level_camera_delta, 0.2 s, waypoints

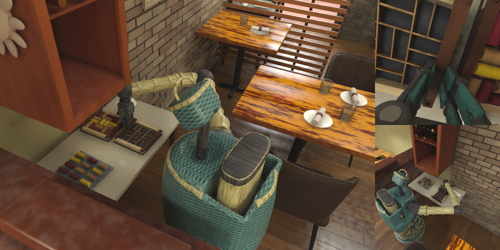R -294 1147 1371, 2 100 3, -88 0 47, 19. Base. Camera 1202, 3 64 77, 100 -5 0

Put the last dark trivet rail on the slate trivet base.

R499502499499500500491 B500500500
